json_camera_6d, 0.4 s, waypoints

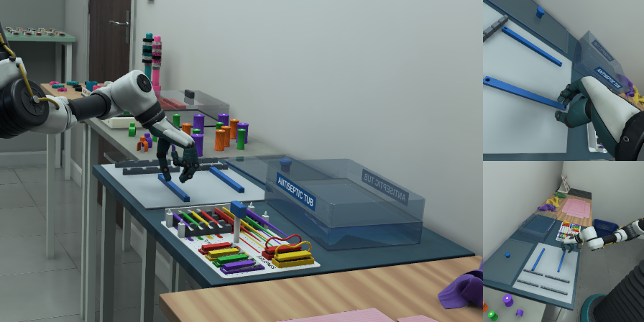R -151 34 1842, -6 98 19, 98 3 18, 18, tips 15 30 125, 24 63 126, 6 63 125, -10 40 66, -21 39 59. Base. Camera 542, 6 -97 -24
{"arm": {"position": [-0.151, 0.034, 1.842], "rotation": [-0.174, -0.201, 0.964, 0.983, 0.025, 0.183], "gripper": 0.018, "thumb": [0.015, 0.030, 0.125], "index": [0.024, 0.063, 0.126], "middle": [0.006, 0.063, 0.125], "ring": [-0.010, 0.040, 0.066], "little": [-0.021, 0.039, 0.059]}, "base": [0.000, 0.000, 0.000]}

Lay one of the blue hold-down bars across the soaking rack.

{"arm": {"position": [-0.162, 0.027, 1.903], "rotation": [-0.390, -0.247, 0.887, 0.919, -0.042, 0.392], "gripper": 0.018, "thumb": [0.015, 0.030, 0.125], "index": [0.023, 0.063, 0.126], "middle": [0.006, 0.063, 0.125], "ring": [-0.010, 0.041, 0.065], "little": [-0.021, 0.040, 0.060]}, "base": [0.000, 0.000, 0.000]}
